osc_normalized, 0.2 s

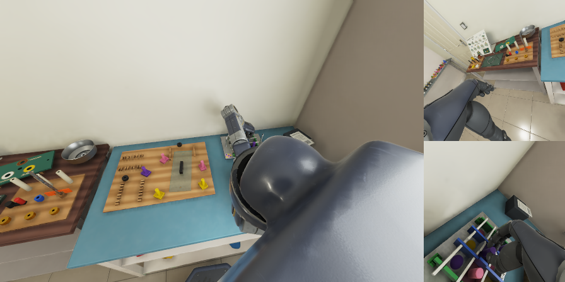R 342 -712 74, -3 -1 -100, -56 -83 2, 8, tips 16 34 124, 24 56 126, 6 57 125, -10 43 56, -22 42 51. L 354 393 374, 0 0 -100, -100 0 0, 96, tips 15 12 123, 21 -106 124, 4 -106 125, -13 -107 122, -28 -104 102. Base. Head -52 44. Camera 83 -65 693, 44 -57 -70, -79 -62 0

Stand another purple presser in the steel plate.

[0.000, 0.001, -0.029, 0.000, 0.000, 0.000, 0.79, -0.009, -0.049, 0.012, 0.008, 0.036, 0.010, 0.000, 0.023, 0.008, 0.000, 0.000, 0.000, 0.000, 0.000, 0.000, 0.000, 0.000, 0.000, 0.000, 0.000, 0.000, -1.00, 0.000, 0.000, 0.000, 0.000, 0.000, 0.000, 0.000, 0.000, 0.000, 0.000, 0.000, 0.000, 0.000, 0.000, 0.000, 0.000, 0.000, 0.000, 0.000, 0.000]
